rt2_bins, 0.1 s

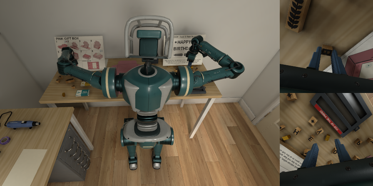R 340 -359 147, 1 0 -100, -86 50 0, 42. L 458 611 26, -1 1 -100, 85 52 0, 25. Base. Camera -561 54 801, 69 -1 -72, -3 -100 -1

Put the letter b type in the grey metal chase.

0 128 128 128 128 128 128 157 128 128 130 128 128 128 211 128 128 128
